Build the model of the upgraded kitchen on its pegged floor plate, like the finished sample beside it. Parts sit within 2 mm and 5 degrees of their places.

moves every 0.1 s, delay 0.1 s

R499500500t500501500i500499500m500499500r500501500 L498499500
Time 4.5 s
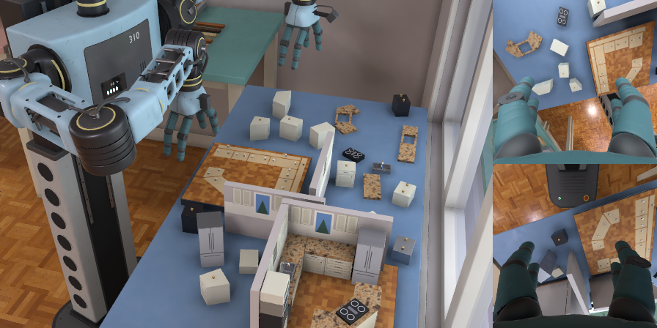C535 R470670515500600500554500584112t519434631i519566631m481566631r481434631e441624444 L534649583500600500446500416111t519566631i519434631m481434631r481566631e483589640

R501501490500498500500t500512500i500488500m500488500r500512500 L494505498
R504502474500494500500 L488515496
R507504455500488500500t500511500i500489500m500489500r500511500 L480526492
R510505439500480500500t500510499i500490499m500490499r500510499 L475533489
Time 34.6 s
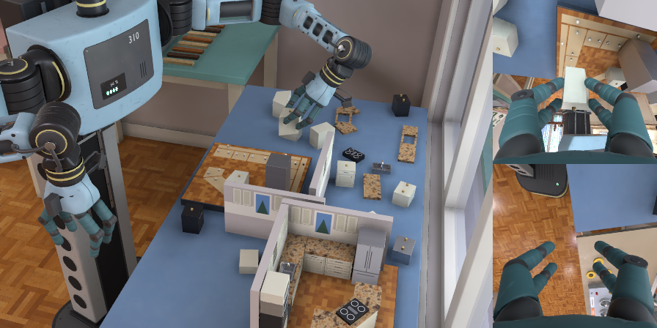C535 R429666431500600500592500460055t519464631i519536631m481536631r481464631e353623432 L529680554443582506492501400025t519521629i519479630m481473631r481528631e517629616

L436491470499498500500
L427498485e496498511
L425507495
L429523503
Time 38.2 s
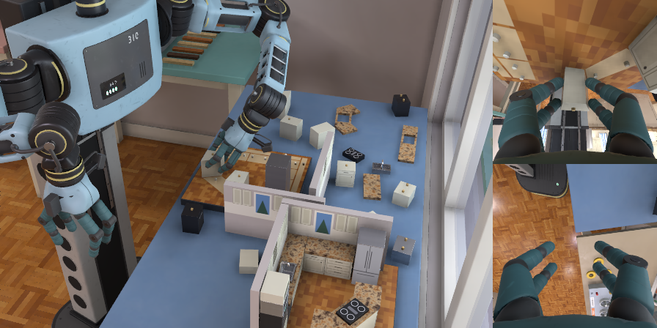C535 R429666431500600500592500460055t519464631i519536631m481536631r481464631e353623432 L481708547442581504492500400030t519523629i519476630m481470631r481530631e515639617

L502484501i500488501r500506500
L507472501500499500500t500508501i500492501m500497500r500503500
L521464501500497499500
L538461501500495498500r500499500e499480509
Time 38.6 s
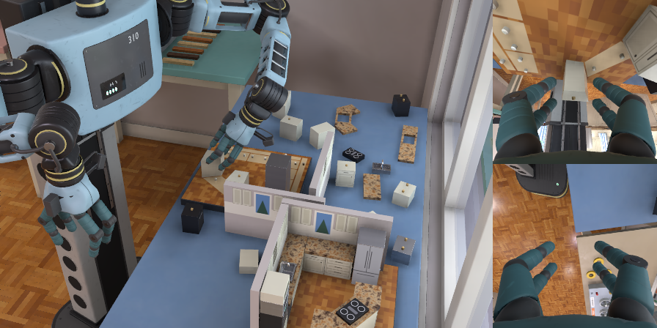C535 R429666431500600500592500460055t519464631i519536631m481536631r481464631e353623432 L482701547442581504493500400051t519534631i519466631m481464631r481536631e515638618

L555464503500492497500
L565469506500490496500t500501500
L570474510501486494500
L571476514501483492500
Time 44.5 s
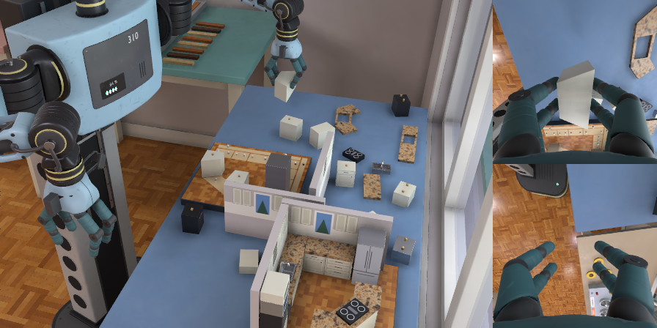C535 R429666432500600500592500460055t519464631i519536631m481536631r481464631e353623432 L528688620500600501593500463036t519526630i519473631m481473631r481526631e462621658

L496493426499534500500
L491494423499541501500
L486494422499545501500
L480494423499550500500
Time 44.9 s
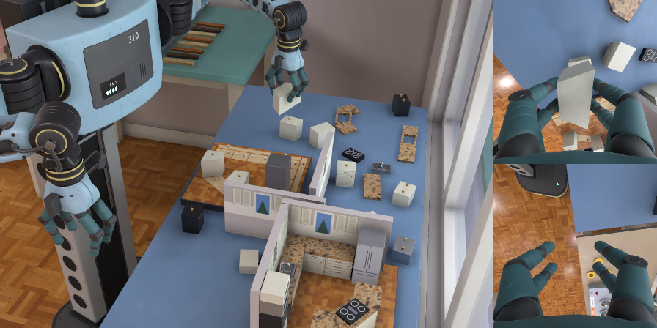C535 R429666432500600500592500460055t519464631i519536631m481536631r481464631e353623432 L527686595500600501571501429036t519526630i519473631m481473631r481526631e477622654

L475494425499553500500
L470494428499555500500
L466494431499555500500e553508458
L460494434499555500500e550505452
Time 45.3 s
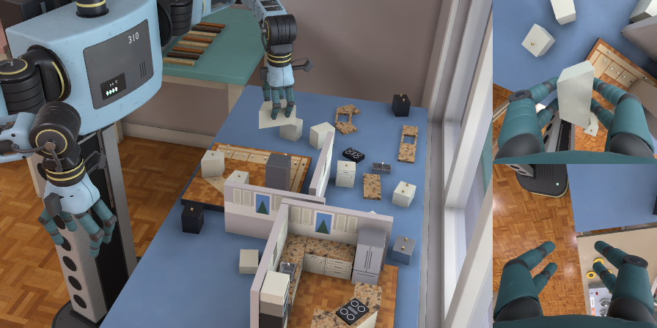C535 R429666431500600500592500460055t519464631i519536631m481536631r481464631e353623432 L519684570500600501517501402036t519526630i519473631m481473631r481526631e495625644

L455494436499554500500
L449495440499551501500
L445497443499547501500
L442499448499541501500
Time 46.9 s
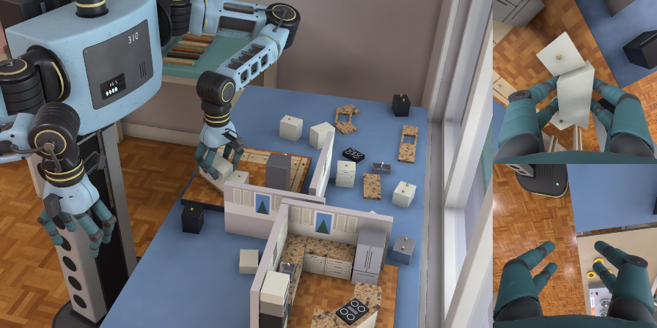C535 R429666431500600500592500460055t519464631i519536631m481536631r481464631e353623432 L483702532500600500423500437036t519526630i519473631m481473631r481526631e521637597

hold
L500500501500501500500
hold
hold
L499499501
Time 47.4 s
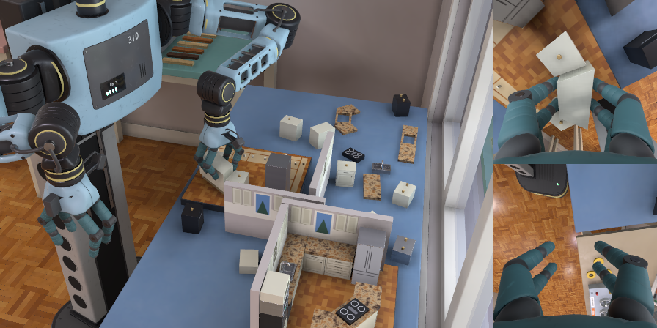C535 R429666431500600500592500460055t519464631i519536631m481536631r481464631e353623432 L483702532500600500422500437036t519526630i519473631m481473631r481526631e521637597

hold
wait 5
L502503504
L503506506501500501500
L503507506
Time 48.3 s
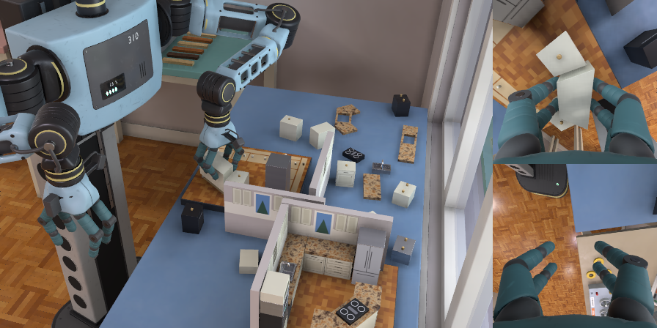C535 R429666431500600500592500460055t519464631i519536631m481536631r481464631e353623432 L483703532500600500422500437036t519526630i519473631m481473631r481526631e521637598

L501507504
L500506502
L500506501
L500506501
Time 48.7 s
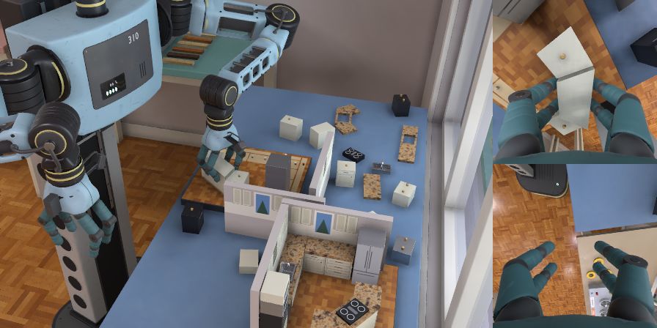C535 R429666431500600500592500460055t519464631i519536631m481536631r481464631e353623432 L484705533499600501422500437036t519526630i519473631m481473631r481526631e521638599

L500507501t500482494
L499505501
hold
hold
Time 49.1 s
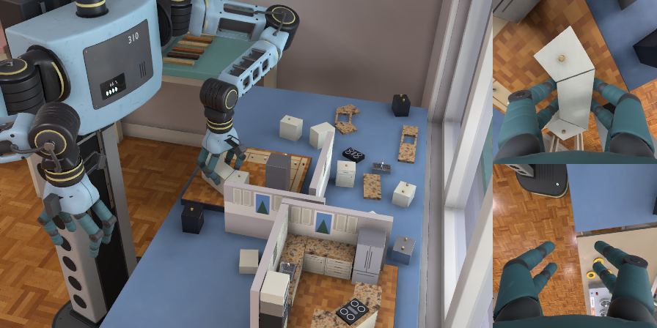C535 R429666431500600500592500460055t519464631i519536631m481536631r481464631e353623432 L484707533499600501422500437036t519526630i519474631m481473631r481527631e520639599

hold
L499502501t500490498i500516496m500516496r500485496
Lt500499500i500499500m500499500r500499500
Lt500502500i500498500m500498500r500502500
L500501502t500504500i500496500m500496500r500504500
L500499502t500504500i500497500m500497500r500504500
L500494502t500503500
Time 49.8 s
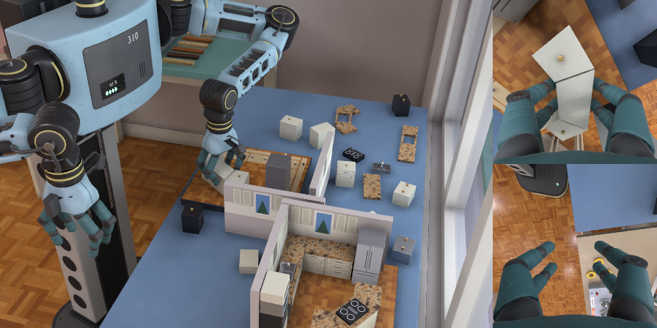C535 R429666431500600500592500460055t519464631i519536631m481536631r481464631e353623432 L484707533499600501422500437042t519529630i519470631m481470631r481529631e520639599

L500482501i500497500m500498500r500503500
L501469502t500502500
L509460506500499500500
L520459513500498500500t500501501m500499500
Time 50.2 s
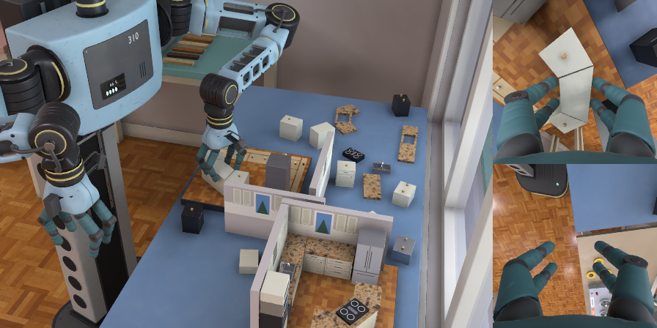C535 R429666431500600500592500460055t519464631i519536631m481536631r481464631e353623432 L484704533499600501422500437047t519532630i519468631m481468631r481532631e521637599

L536468525500496500500t500501501
L550480536500494500500
L557491546500492500500
L559496553500490499500
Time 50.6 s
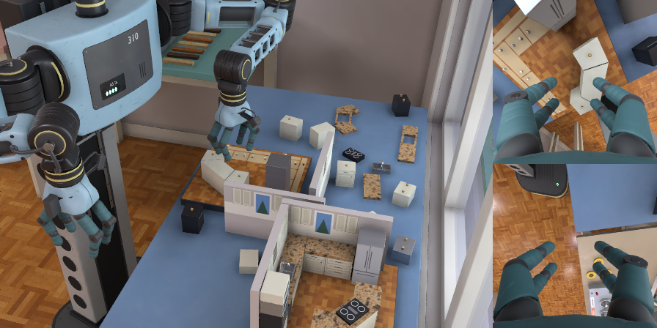C535 R429666431500600500592500460055t519464631i519536631m481536631r481464631e353623432 L494691540499600501425500434050t519533631i519467631m481467631r481533631e518631612

L557499559500488499500
L553499563501487499500
L548500567501487499500
L542500570501487499500
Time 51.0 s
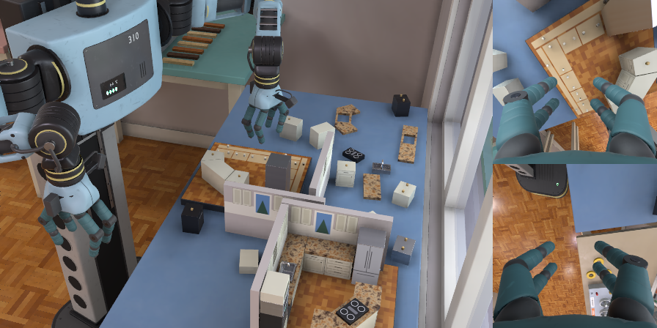C535 R429666431500600500592500460055t519464631i519536631m481536631r481464631e353623432 L512690555499600500432499427050t519533631i519467631m481467631r481533631e506628634

L536501574500488499500
L531502575500489499500
Re501499500 L524509570501492499500e457495525
L517518560501494499500e467497518
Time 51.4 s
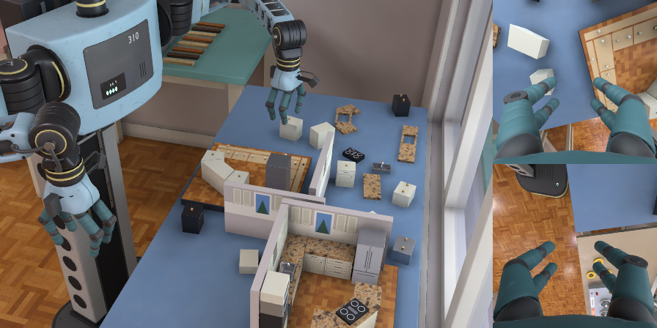C535 R429666431500600500592500460055t519464631i519536631m481536631r481464631e353623432 L527690582499600499445499417050t519533631i519467631m481467631r481533631e490624648

L510525542e480500510
L505527524501498499500
L501519511
hold
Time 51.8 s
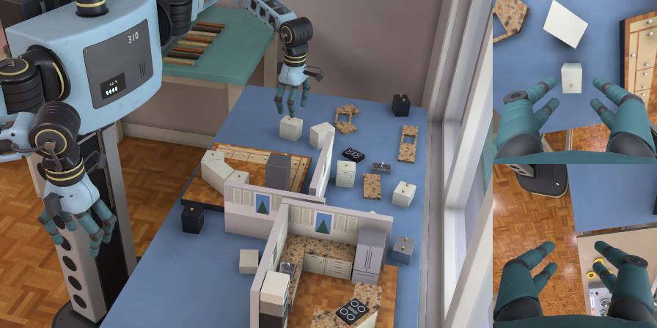C535 R429666432500600500592500460055t519464631i519536631m481536631r481464631e353623432 L532698598500600499449499414050t519533631i519467631m481467631r481533631e482624652

hold
hold
hold
hold
L499500500
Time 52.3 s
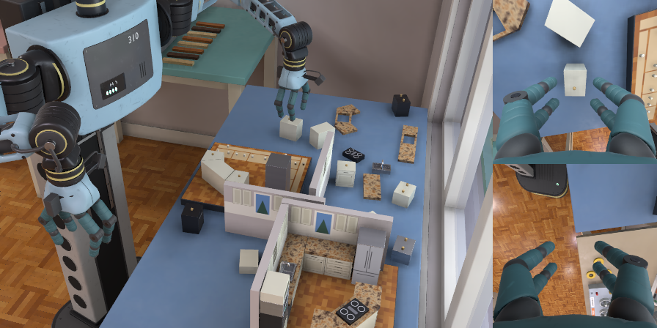C535 R429666432500600500592500460055t519464631i519536631m481536631r481464631e353623432 L532700599500600500450500414050t519533631i519467631m481467631r481533631e482624652

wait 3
L499508501
L499517501
L499525500
L500527500500499500500
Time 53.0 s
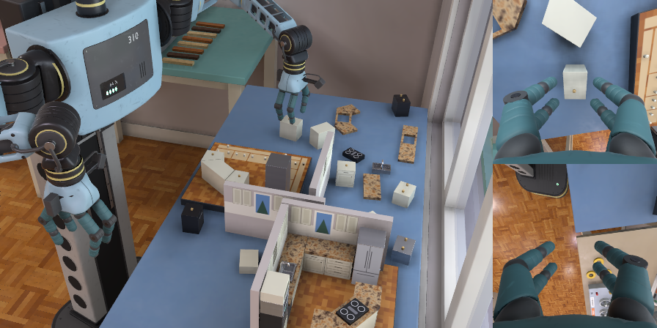C535 R429666431500600500592500460055t519464631i519536631m481536631r481464631e353623432 L532704599500600500450500414050t519533631i519467631m481467631r481533631e483624652

L500524500
L499519501
L498512500
hold
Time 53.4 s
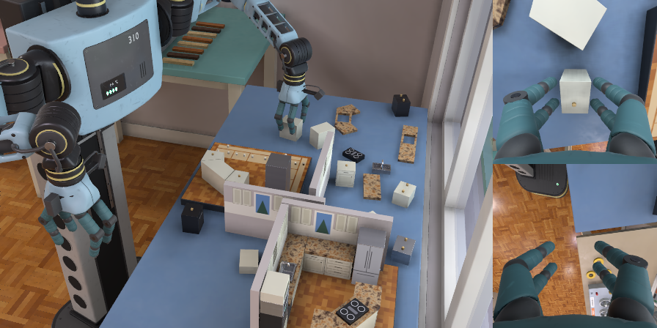C535 R429666431500600500592500460055t519464631i519536631m481536631r481464631e353623432 L532712599500600500450500413050t519533631i519467631m481467631r481533631e486625650

hold
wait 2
Lt500488500i500512500m500512500r500488500
hold
Lt500488500i500512500m500512500r500488500
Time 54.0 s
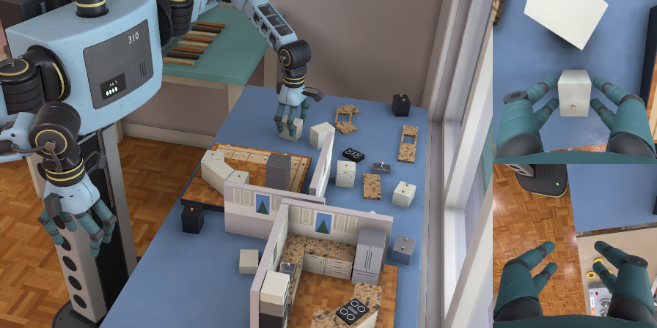C535 R429666431500600500592500460055t519464631i519536631m481536631r481464631e353623432 L532713598500600500450500413047t519532631i519468631m481469631r481531631e486625650

Lt500496498i500508498m500508498r500493498
Lt500488495i500520493m500520493r500481493
L500500501t500480492i500532486m500531486r500470487
Lt500479492m500531486r500469486
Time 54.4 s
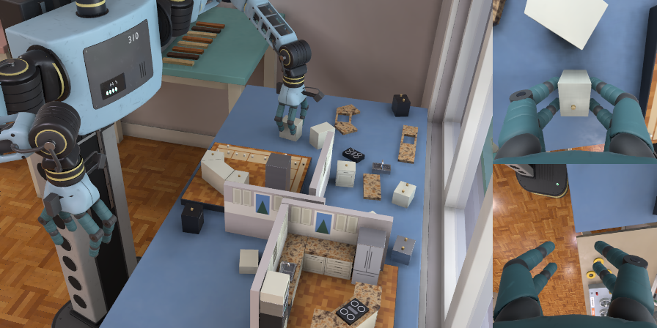C535 R429666431500600500592500460055t519464631i519536631m481536631r481464631e353623432 L532712598500600500450500413035t519525631i519474631m481474631r481526631e486625650

Lt500480493
Lr500470487
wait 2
L499486497500499500500
L498473492500497500500
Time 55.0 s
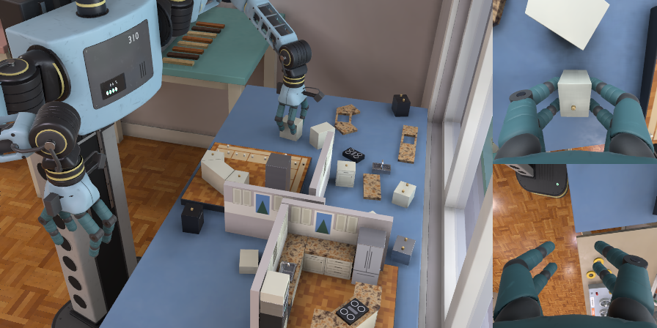C535 R429666432500600500592500460055t519464631i519536631m481536631r481464631e353623432 L532713599500600500450500413033t519525630i519475631m481475631r481525631e486625650

L496463479500488500500
L495461464500478500500
L494467452500466500500
L493474445500456500500
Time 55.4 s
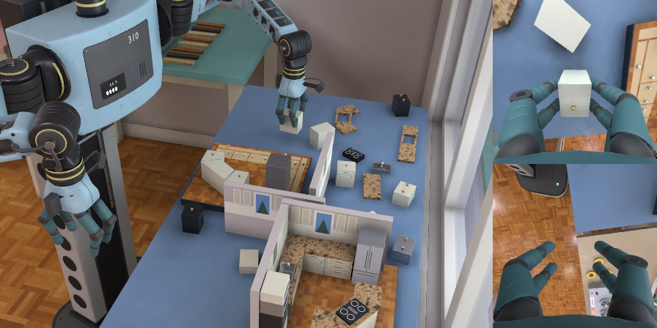C535 R429666432500600500592500460055t519464631i519536631m481536631r481464631e353623432 L532702593500600500461500408033t519525630i519475631m481475631r481525631e487625650

L492483445500450500500
L493490448500448500500
L493494451499447500500e535505470
L493495452499447500500e532503469
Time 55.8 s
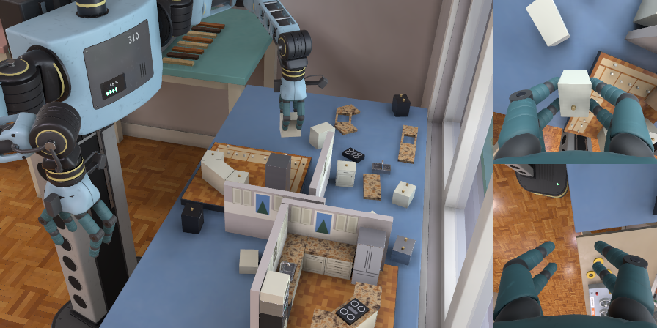C535 R429666431500600500592500460055t519464631i519536631m481536631r481464631e353623432 L530696574500600501514501401033t519525630i519475631m481475631r481525631e498627642

L493495451499447500500e532502464
L493495450500447500500e531502462
L492496447500451500500
L491498446500456500500
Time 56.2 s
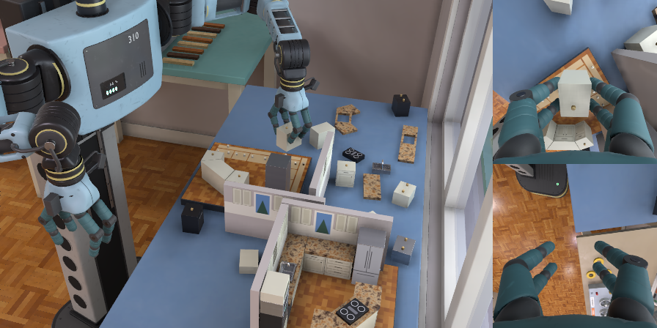C535 R429666432500600500592500460055t519464631i519536631m481536631r481464631e353622432 L527694558500600501568501427033t519525630i519475631m481475631r481525631e509628631

L491506446499464500500
L491515450499472500500
L493522463499482499500
L495523478
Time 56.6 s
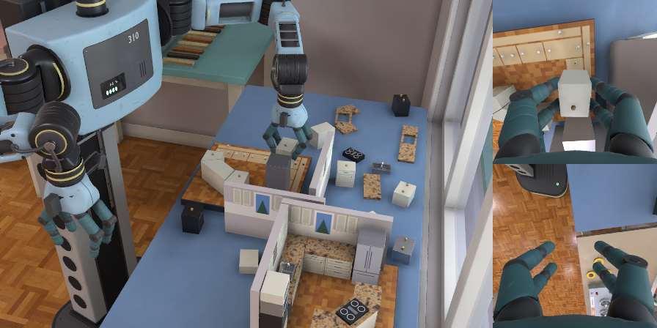C535 R429666431500600500592500460055t519464631i519536631m481536631r481464631e353622432 L525696539499600501593501464033t519525630i519475631m481475631r481525631e518630615

L497517491
L498509498499499500500
hold
hold
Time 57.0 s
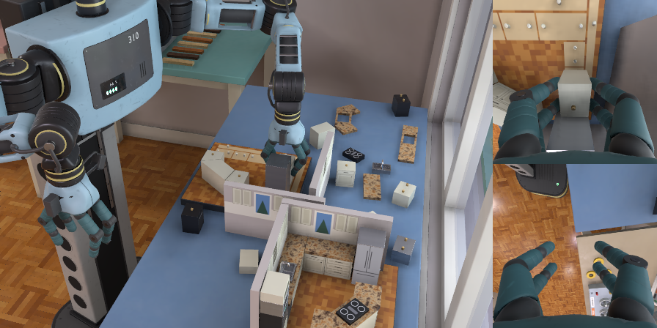C535 R429666431500600500592500460055t519464631i519536631m481536631r481464631e353622433 L524702533500600500596500472033t519525630i519475631m481475631r481525631e519633608

hold
hold
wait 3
L500505501
L501509500499500501500
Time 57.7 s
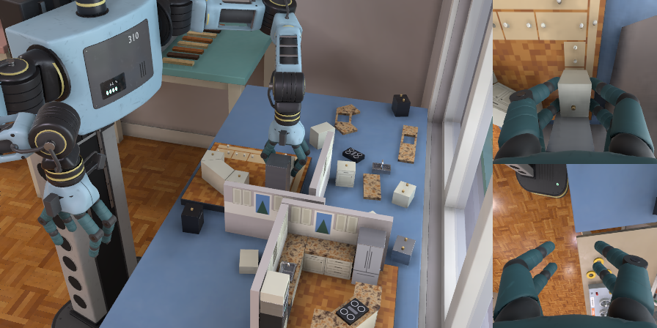C535 R429666431500600500592500460055t519464631i519536631m481536631r481464631e353622432 L524702533500600500596500472033t519525630i519475631m481475631r481525631e519633609

L500511500
L500508500
L500507501
L500507501
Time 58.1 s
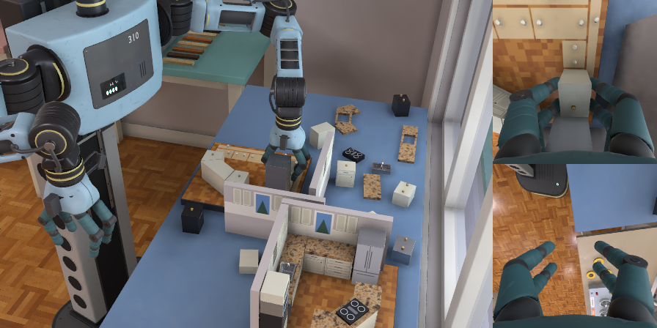C535 R429666431500600500592500460055t519464631i519536631m481536631r481464631e353622432 L524706533499600499596501472033t519525630i519475631m481475631r481525631e519635608

hold
L500504501
hold
Lt500481494i500531486r500470487
hold
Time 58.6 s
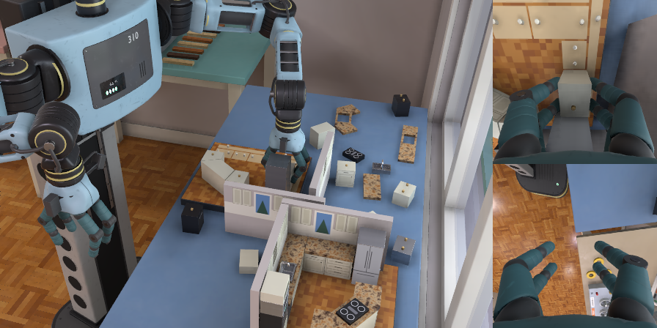C535 R429666431500600500592500460055t519464631i519536631m481536631r481464631e353622432 L524707533499600499596501472035t519525631i519474631m481474631r481525631e519635608

hold
L500501501t500490498i500516495m500516495r500484495
Lt500499500i500499500m500499500r500499500
Lt500502500i500498500m500498500r500502500
L500500501t500504500i500496500m500496500r500504500
L499499501t500507500i500494500m500494500r500507500
L499495501t500507500i500493500m500493500r500507500
L499484501t500504500i500496500m500496500r500505500
L499472501
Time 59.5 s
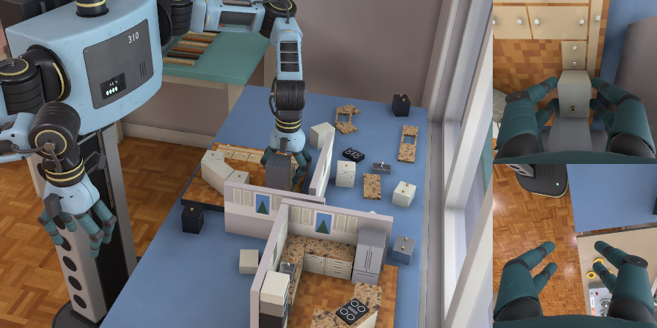C535 R429666431500600500592500460055t519464631i519536631m481536631r481464631e353622432 L524707533499600499596501472047t519531631i519468631m481468631r481531631e519635608

L499456500e501483504
Re502503499 L499445500e500478502
L500442501
L499447501
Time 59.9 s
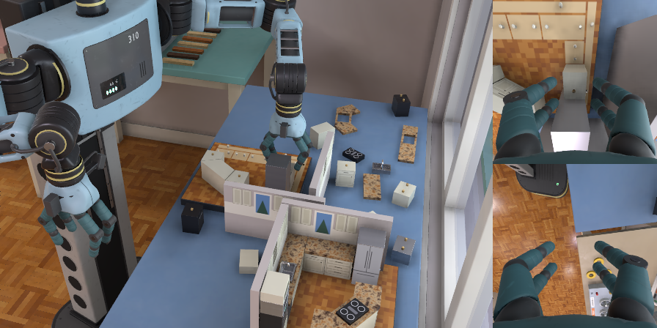C535 R429666431500600500592500460055t519464631i519536631m481536631r481464631e353622432 L524697533499600499596501472050t519533631i519467631m481467631r481533631e519630610

L499464501
hold
hold
hold
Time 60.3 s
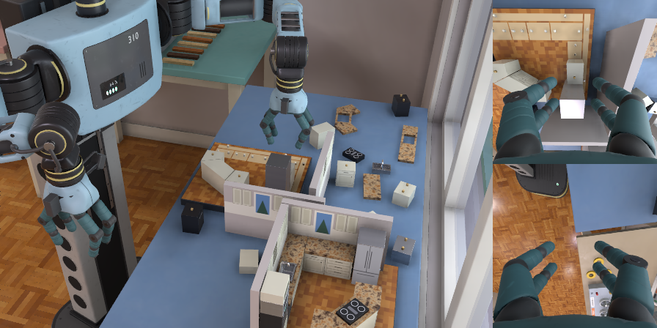C535 R429666431500600500592500460055t519464631i519536631m481536631r481464631e353623432 L524681533499600499596501472050t519533631i519467631m481467631r481533631e519626610

hold
Lt500501500
Lt500505501i500495501m500495501r500505501
Lt500516503i500485503m500485503r500515503
Lt500522502i500474501m500476502r500523502
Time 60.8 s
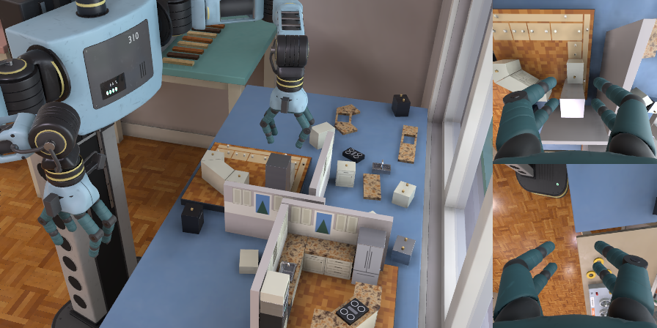C535 R429666431500600500592500460055t519464631i519536631m481536631r481464631e353623432 L524680533499600499596501472052t519534631i519466631m481466631r481534631e519626610

Lt500527499i500472499m500472499r500525500
Lt500519498r500521498
hold
Lt500504499i500495499
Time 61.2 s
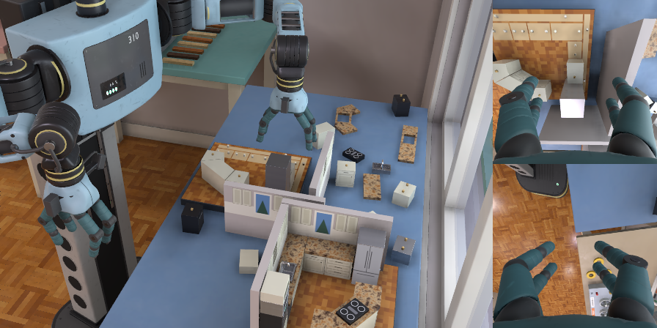C535 R429666431500600500592500460055t519464631i519536631m481536631r481464631e353623432 L524680533499600499596501472110t519564632i519437632m481438632r481561632e519626610

L500499501
L500497501t500495500i500505500m500505500r500495500
L503486501500502500500t500488500i500512500m500511500r500489500
L508475500500505500500m500511500
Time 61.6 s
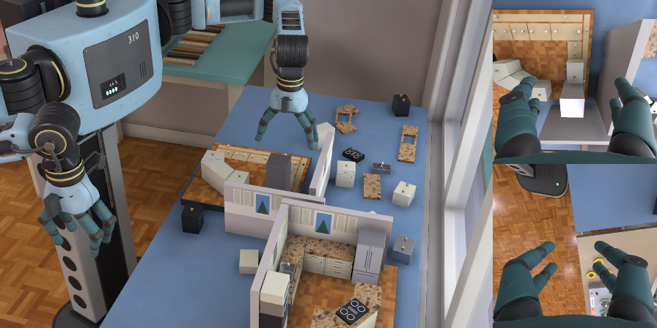C535 R429666431500600500592500460055t519464631i519536631m481536631r481464631e353623432 L524680533499600499596501472110t519563631i519437632m481437632r481563632e519626610

L519473499500515500500t500489499i500510499m500510499r500490499
L529478498500525500500t500489499i500510499m500510499r500490499
L536489498500537500500t500489496i500511498m500511498r500490499
L540497498500546499500t500487488i500512492m500512491r500489493
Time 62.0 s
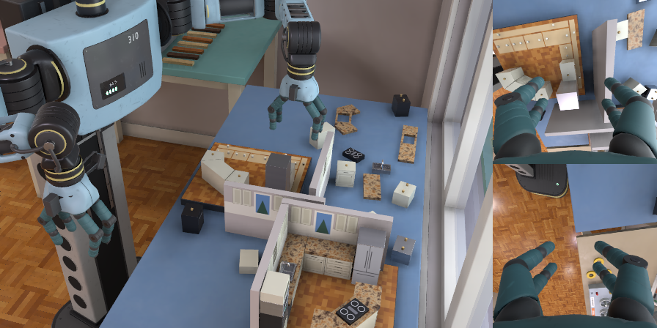C535 R429666431500600500592500460055t519464631i519536631m481536631r481464631e353623432 L531672533498600500589501454081t519548631i519450631m481450631r481550631e520623609

L540502498500552499500t500483482i500514486m500514486r500487487
L539504499500554498500t500486485i500516483m500516483r500483483
L539504499499554498500t500490490i500513486m500513486r500486485e503500486
L540506499499553498500t500496496i500509490m500506493r500490489e503500485
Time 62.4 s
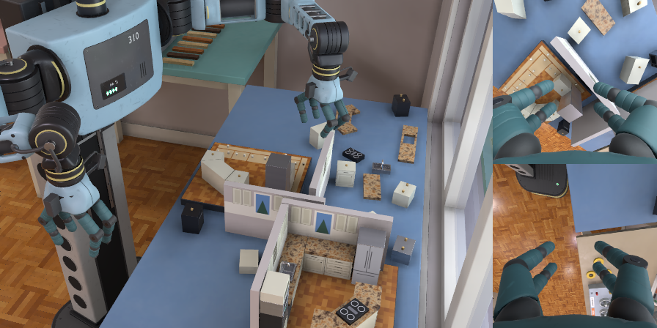C535 R429666431500600500592500460055t519464631i519536631m481536631r481464631e353623432 L543672532498600501555501416050t519531615i519465620m481465620r481536621e521624604

L540510498499549499500t500498498i500504496m500504496r500496495e503501482
L539518498500542499500i500501500m500501500r500500499
L531531499500530499500t500497498i500503499m500504498r500497499
L521544500500518498500t500500499i500501499m500501499r500499499
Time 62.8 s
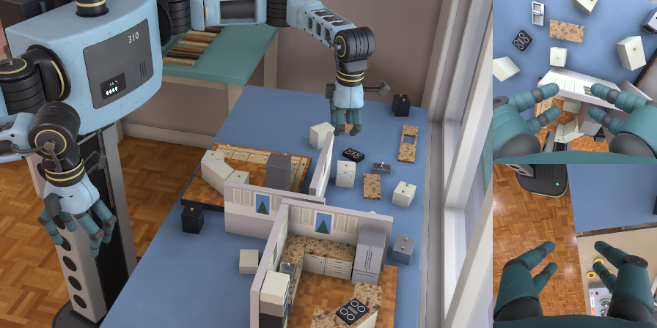C535 R429666431500600500592500460055t519464631i519536631m481536631r481464631e353623432 L558677531499600501495501400037t519526611i519473612m481473612r481527612e522624599

L511554501499509498500t500499500i500503499m500503499r500497499
L505558502t500501500i500499499m500500499r500500499
L501552501t500501501i500499500r500501500
L499540501
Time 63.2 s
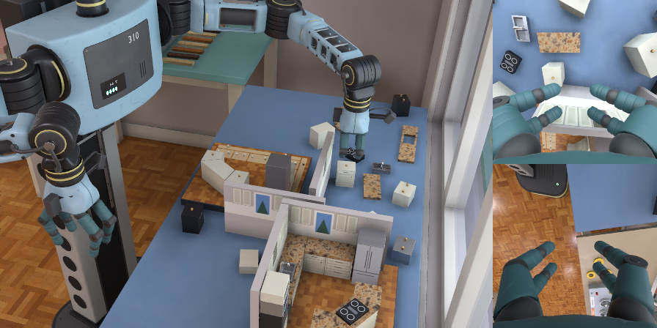C535 R429666431500600500592500460055t519464631i519536631m481536631r481464631e353623433 L562694531500600501483501401034t519526610i519475611m481475611r481525610e522630595

L499524501m500499500
hold
hold
hold
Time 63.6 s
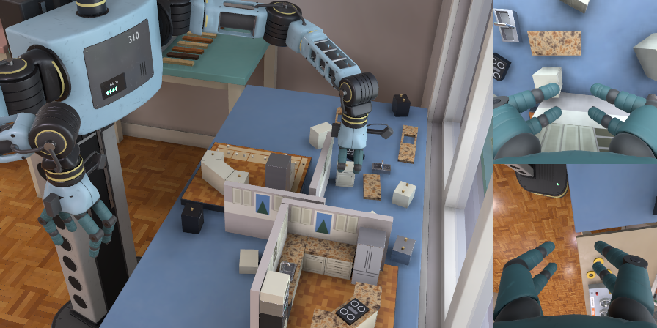C535 R429666431500600500592500460055t519464631i519536631m481536631r481464631e353623433 L562702530500600500483500401036t519526611i519474611m481474611r481526611e522634594

L499500501
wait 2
L500488503
L500476506
L501467511
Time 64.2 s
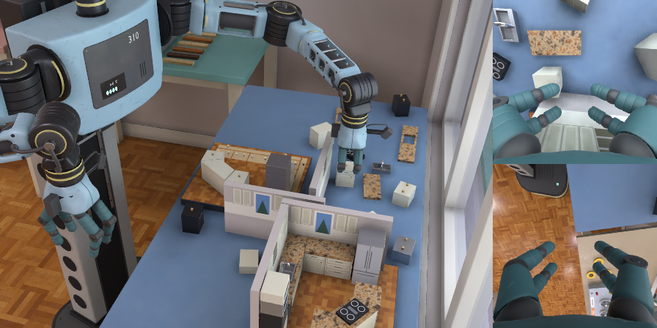C535 R429666431500600500592500460055t519464631i519536631m481536631r481464631e353623432 L562702531500600500483500401036t519526611i519474611m481474611r481526611e522634595

L501467515
L503478521
L503493525
L503513523
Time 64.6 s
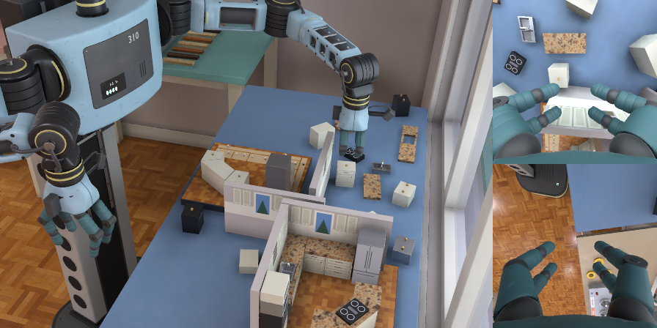C535 R429666431500600500592500460055t519464631i519536631m481536631r481464631e353623432 L563692534501600500483500401036t519526611i519474611m481474611r481526611e522630600

L502529518
L501542513
L501546509500499500500
L500541506
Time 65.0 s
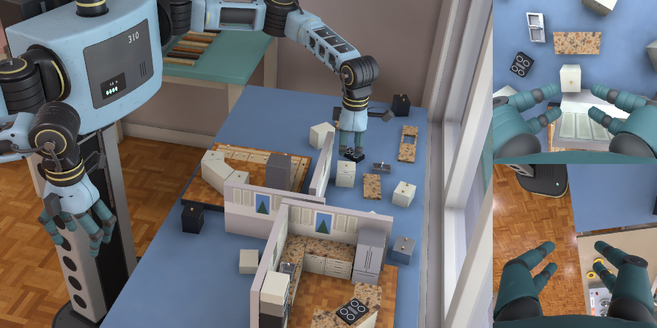C535 R429666431500600500592500460055t519464631i519536631m481536631r481464631e353623432 L564699541500600500484500401036t519526611i519474611m481474611r481526611e521633604

L500532504
L499519503
hold
hold
